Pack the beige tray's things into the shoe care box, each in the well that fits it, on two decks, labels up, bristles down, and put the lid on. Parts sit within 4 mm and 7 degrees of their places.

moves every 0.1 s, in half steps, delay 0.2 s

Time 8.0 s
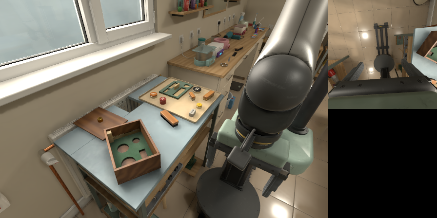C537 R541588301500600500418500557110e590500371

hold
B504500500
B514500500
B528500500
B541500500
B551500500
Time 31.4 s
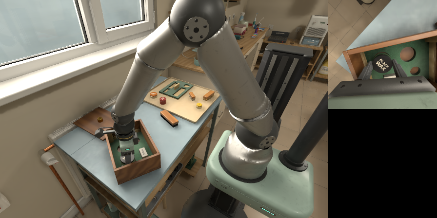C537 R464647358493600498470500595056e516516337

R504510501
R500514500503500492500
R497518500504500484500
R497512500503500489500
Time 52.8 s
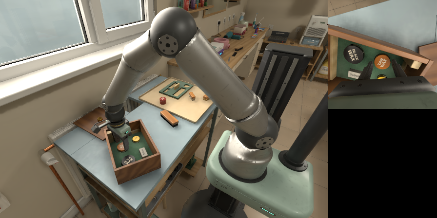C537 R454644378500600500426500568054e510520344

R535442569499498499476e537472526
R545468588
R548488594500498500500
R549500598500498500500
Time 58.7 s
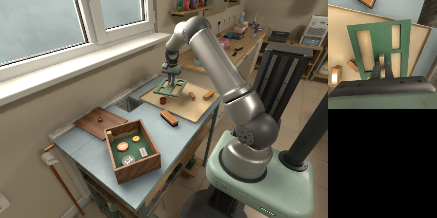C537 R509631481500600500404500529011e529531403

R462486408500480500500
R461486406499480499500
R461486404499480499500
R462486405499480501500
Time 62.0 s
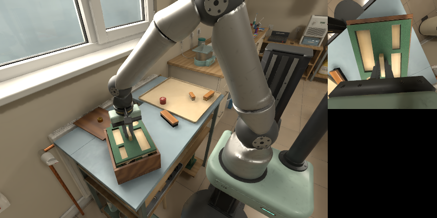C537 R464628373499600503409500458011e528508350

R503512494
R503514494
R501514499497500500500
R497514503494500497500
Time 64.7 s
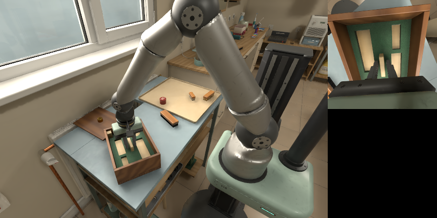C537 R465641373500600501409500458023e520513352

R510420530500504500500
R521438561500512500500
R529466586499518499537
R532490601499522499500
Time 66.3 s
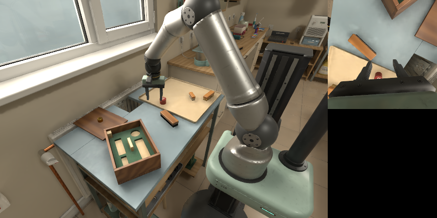C537 R490629448500600500401500512060e526519382

R533522599500524500500
R529540586500522500500
R522552568503518500500
R513550538503512500500
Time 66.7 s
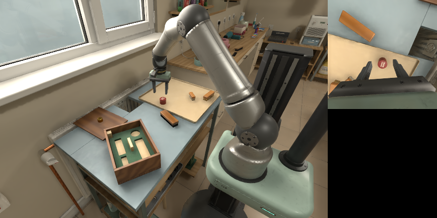C537 R498636471500600499405500531060e524529396

R504540513
R501522501
hold
hold
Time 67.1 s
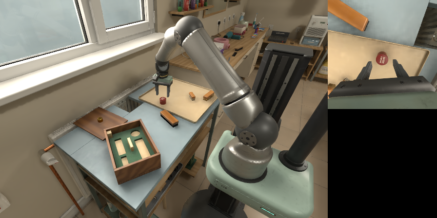C537 R499643474500600500406500534060e522535402

R499500499
hold
hold
hold
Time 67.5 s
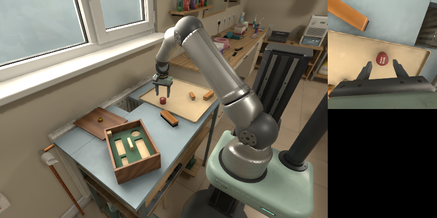C537 R499643474500600500406500534060e522535402

R500522500
R500540500
R500540500
R500526500
R501514499
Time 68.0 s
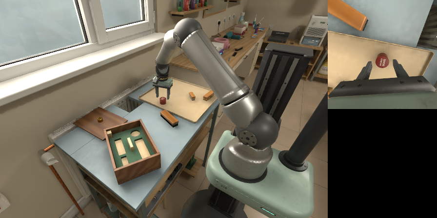C537 R499649474500600500406500534060e521538404

hold
hold
R499498501500500500471
hold
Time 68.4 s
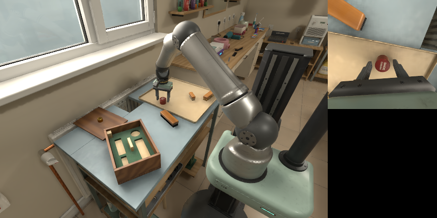C537 R499651474500600500406500534060e521539404

R500500500
hold
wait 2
R497480494
R493460484
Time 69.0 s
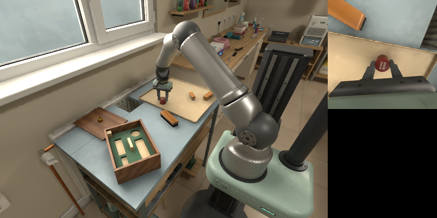C537 R499651474500600500406500534041e521539404

R485448462
R475446438
R468452419e493450433
R467462412e495456432
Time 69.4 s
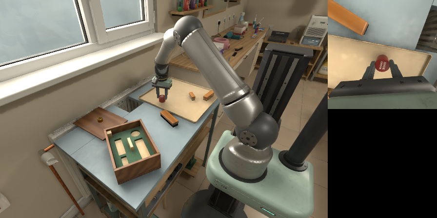C537 R496642468500600500406500534041e522530396

R465470411e499462436
R464472409e500464438
R462474408
R462476408
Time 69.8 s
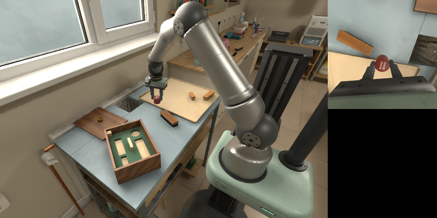C537 R488633446500600501406500534041e521521381

R464476409
R464474409
R462474408
R464476406
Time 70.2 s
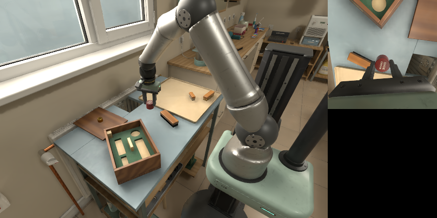C537 R480629428500600501406500534041e523514368

R464478406
R464480409
R465494414
R468508422
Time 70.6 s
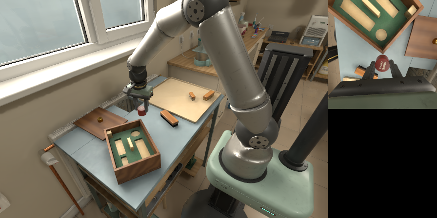C537 R472623407500600501406500534041e526510357

R480522452
R494530483
R499520499
hold
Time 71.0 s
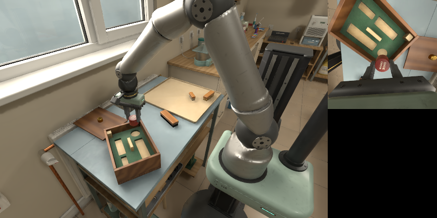C537 R467626393500600500406500534041e524511353

hold
hold
R501500501
hold
hold
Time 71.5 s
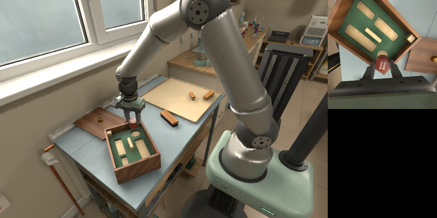C537 R467628393500600500406500534041e524511354

hold
R500524500491500503500
R500546500486500506500
R499548501490500504500
R500536500496500501500
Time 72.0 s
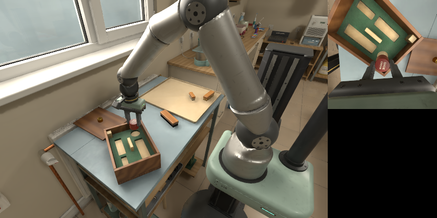C537 R467633394498600495406500534041e521513357

R500524500
R503514503
R503508503
R500508503
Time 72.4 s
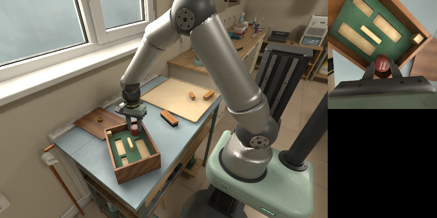C537 R467639394498600493406500534041e518515360

R499512499509500497500e487506482
R499514496516500496500e483508466
R499508496511500497500e487504476
hold
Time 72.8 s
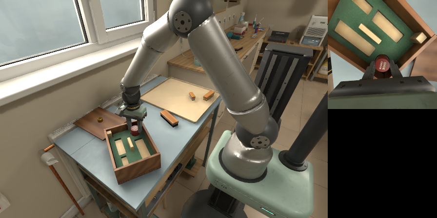C537 R467641394499600499406500534041e516517356

hold
hold
R500500500500500500510
R500500500500500500506
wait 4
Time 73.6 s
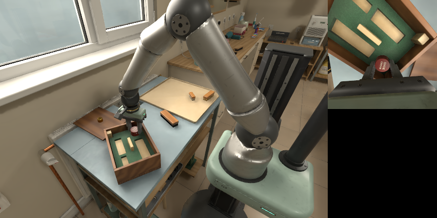C537 R467642394500600500406500535041e515517355

hold
hold
R500478500
R503454503
R514434511
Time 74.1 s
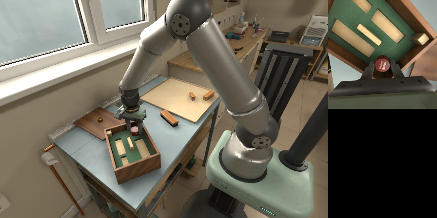C537 R467641394500600500406500534047e516516355

R530426527499502499504
R553444546499506499500
R570472563501508499500
R576492568500508500500
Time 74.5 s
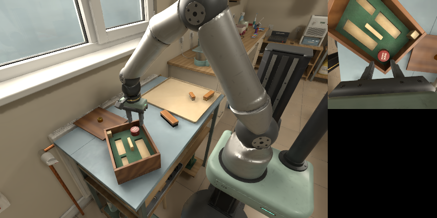C537 R474626400500600500407500536051e527509355

R580502570500508500500
R580508570500508500500
R579508571500508500500
R579508571500508500500
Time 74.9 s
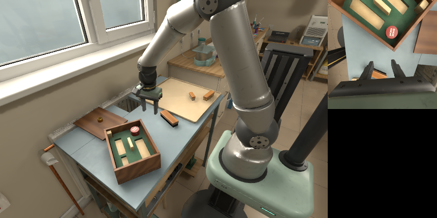C537 R489625413500600500409500541051e533507361

R580510570501508499500
R580510570501508499500
R579508571500508500500
R579508571500508500500
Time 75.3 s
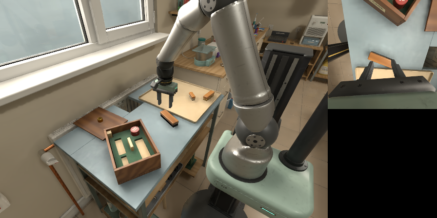C537 R509627431500600500412500548051e536508369

R580510570501508499500e503516542
R580508570501508499500
R577508570500508500500
R579508571500510500500
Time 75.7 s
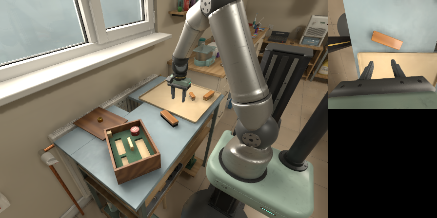C537 R527629446500600500415500553051e538511379

R577510570500508500500
R579510568500508500500
R580510570500508500500
R579508571501508499500
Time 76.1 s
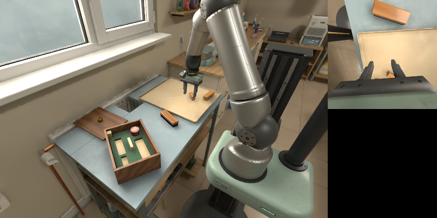C537 R544631462500600499419500558051e541516392

R580508570501508499500
R579512568500508500500
R577516570501508501500e525544560
R572528564501508501500
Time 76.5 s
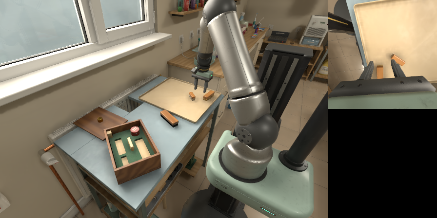C537 R560633476500600499422501563051e547523405

R562538554501508499500
R538540533
R511536511
R499522501
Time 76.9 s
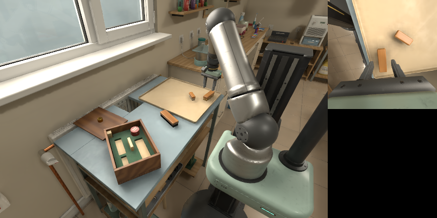C537 R575640489500600499426500567051e552533416

hold
hold
hold
hold
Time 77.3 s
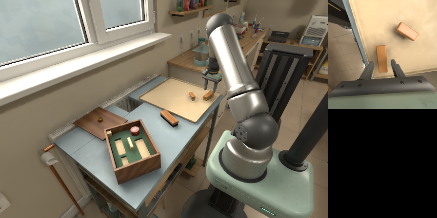C537 R575644489500600500426500567051e552535417

R500520500
R500538500
R500538500
R501524499
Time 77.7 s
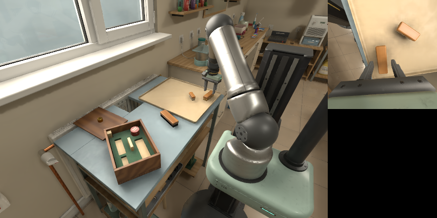C537 R575648489500600500426500567051e552537419

R500512500
hold
R500500500
R500500500500500500471
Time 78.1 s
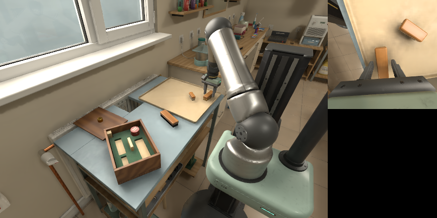C537 R575651489500600500426500567051e553538420

hold
hold
hold
hold
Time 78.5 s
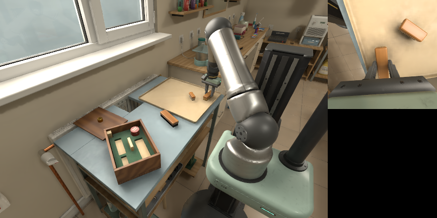C537 R575652489500600500426500567031e553539420

hold
R494478494500504500500
R485458484500510500500
R462450464500520500500
R442452445500530500500
R430462432500534500500e448454436
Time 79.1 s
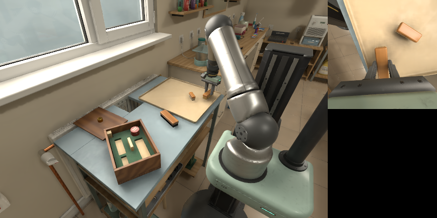C537 R573646487500600500430500571031e550532415

R425476427499536501500
R423484427497536500500
R423484425499536499500
R420486425499536499500
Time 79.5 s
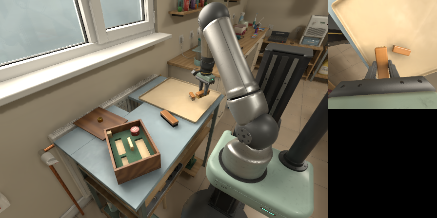C537 R557638472500600501451499587031e539523400

R421486426500534500500
R423486425499534501500
R423486425499536501500e466482429
R423486427499536499500e466484429
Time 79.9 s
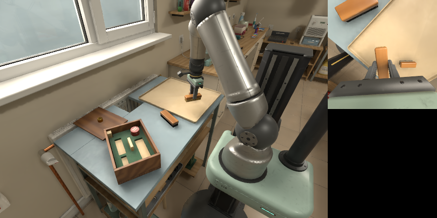C537 R539635455500600501477499597031e532516385

R421486426499536499500e475484429
R421486426500536500500e481486429
R421486426500536500500e483490429
R421486426499536501500e483492432
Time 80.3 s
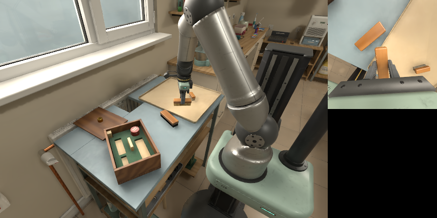C537 R522632438500600500505500600031e525513368

R421486426499536501500
R421486426500536500500
R423486425500536500500
R423486425499536501500
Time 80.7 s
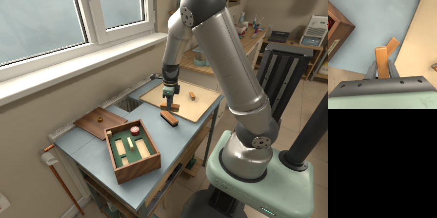C537 R504629422500600500532500595031e522512353

R421486426499536501500
R423486427500534500500
R421486426500534500500e482518436
R421486426500536500500e479522436
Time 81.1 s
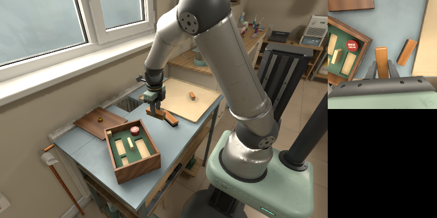C537 R487625405500600500557500582031e520513339

R421488426500536500500e483522441
R423488425499536501500e482524445
R423492427499536501500e481530446
R425504430500534500500
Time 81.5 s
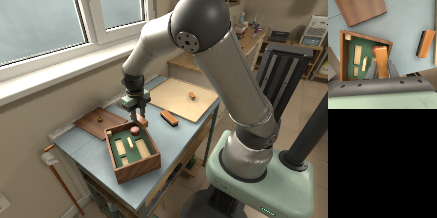C537 R469622389500600501577499564031e516518325

R434516436500532500500
R458528460499520501500
R485534487
R497520500
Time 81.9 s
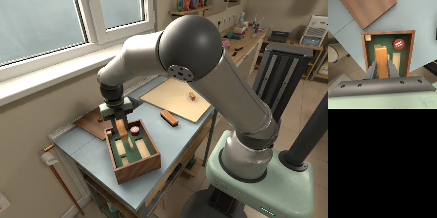C537 R454624374501600500590499543031e510525317

R501506501
hold
hold
hold
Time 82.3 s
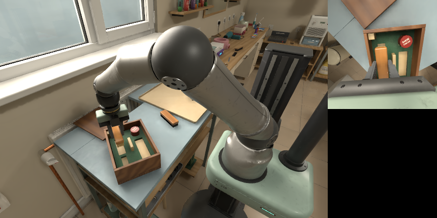C537 R453628373500600500591500542031e509526317

R500522500506500503500
R499544501510500504500
R499548501
R500538503
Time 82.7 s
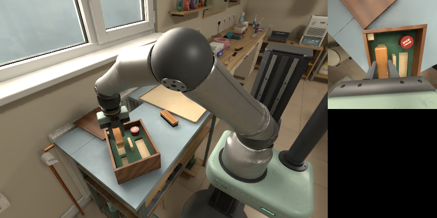C537 R453633373498600503591500542031e508528315

R501524499
R501514496501500501500
R501512496
R501512496
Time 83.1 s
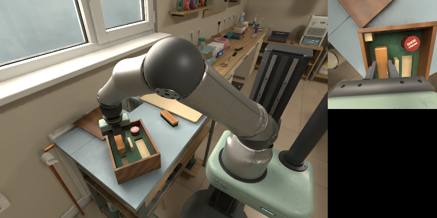C537 R453639373497600505591500542031e506530315

R500512500494500497500
R500512503490500496500
R499508504493500496500
hold
